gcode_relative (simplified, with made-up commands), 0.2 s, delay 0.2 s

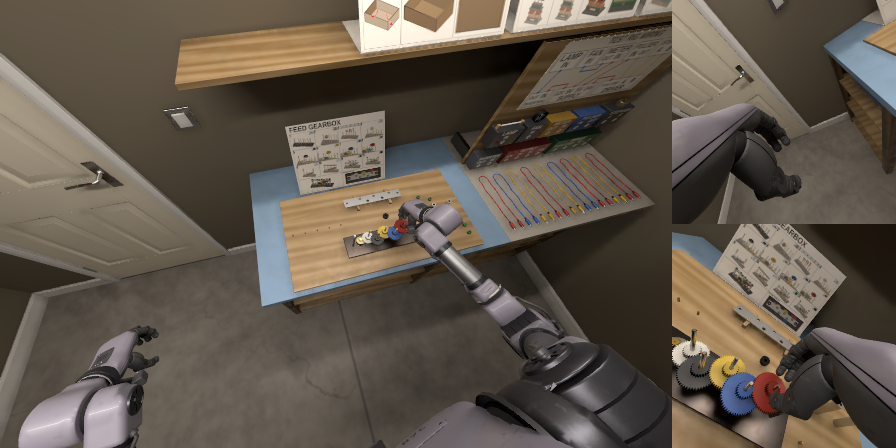R 444 -458 127, 3 1 -100, 97 -26 2, 25, tips 15 26 124, 22 65 126, 5 65 126, -12 42 57, -28 40 51. L 441 390 207, 0 0 -100, -100 0 0, 44, tips 15 -18 124, 23 -76 126, 5 -76 125, -13 -76 122, -34 -77 109. Base. Head -29 62. Camera 216 -31 871, 41 -23 -88, -49 -87 0

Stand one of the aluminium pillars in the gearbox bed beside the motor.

T1 G91 G1 X2.0 Y-41.7 Z4.6 A-0.4 B-0.4 C-3.5 S46.3
T1 M100 (thumb) 0.1 0.9 0.0
T1 M100 (ring) 0.2 -1.6 4.6
T1 M100 (little) -0.7 -0.1 1.4
T2 G91 G1 X0.0 Y0.0 Z0.0 A0.0 B0.0 C0.0 S43.9
